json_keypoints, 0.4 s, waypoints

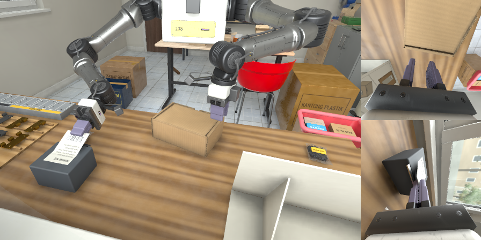R 684 -280 98, 95 -8 -31, 31 -2 95, 0. L 580 138 148, 2 -1 -100, -93 36 -2, 28. Base. Camera 1151 101 480, -83 -12 -54, -15 99 1
{"right": {"points": [570.1, -269.8, 135.9, 680.5, -279.4, 88.7, 686.8, -279.9, 108.1]}, "left": {"points": [577.4, 139.0, 267.7, 557.7, 146.6, 147.2, 602.2, 129.2, 148.3]}, "base": [0.0, 0.0, 0.000]}

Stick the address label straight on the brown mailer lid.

{"right": {"points": [583.8, -268.4, 195.5, 694.2, -278.1, 148.3, 700.6, -278.6, 167.6]}, "left": {"points": [577.0, 138.9, 267.6, 557.3, 146.4, 147.1, 601.8, 129.0, 148.2]}, "base": [-0.1, 0.0, 0.000]}
